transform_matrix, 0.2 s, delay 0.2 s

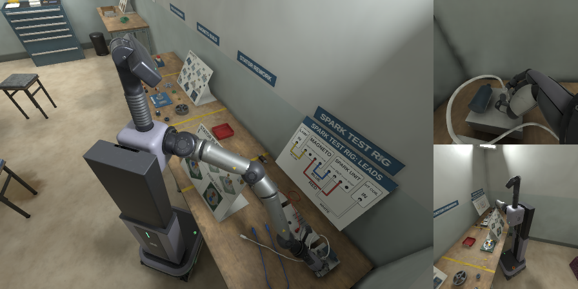R -74 -802 72, 48 -67 -57, -81 -58 -1, 2, tips 15 29 89, 15 48 91, 5 38 53, -8 36 47. Base. Camera -432 -428 986, 66 19 -73, 30 -95 3
matrix: 0.327 -0.814 0.480 -0.074 -0.465 -0.581 -0.668 -0.802 0.823 -0.005 -0.569 0.072; gripper: 0.002; thumb: 0.015 0.029 0.089; index: 0.015 0.048 0.091; middle: 0.005 0.038 0.053; ring: -0.008 0.036 0.047
base: 0.000 0.000 0.000

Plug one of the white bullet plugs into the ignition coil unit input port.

matrix: 0.327 -0.814 0.480 -0.074 -0.464 -0.581 -0.668 -0.804 0.823 -0.004 -0.568 0.074; gripper: 0.000; thumb: 0.015 0.033 0.088; index: 0.016 0.042 0.088; ring: -0.008 0.035 0.047
